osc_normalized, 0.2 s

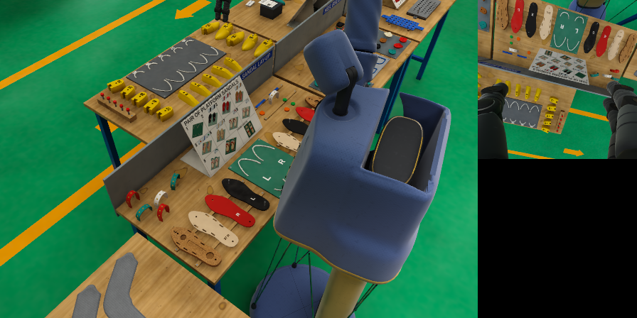R 589 -381 730, -1 0 -100, 0 100 0, 152, tips 0 -92 177, 15 90 178, -15 90 178. Base. Camera -59 911 1484, 29 -60 -74, -90 -44 0

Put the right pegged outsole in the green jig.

[-0.041, -0.008, 0.014, 0.001, -0.005, 0.000, -1.00, 0.000, 0.000, 0.000, 0.000, 0.000, 0.000, 0.000, 0.000, 0.000, -0.259, -0.035, -0.014]
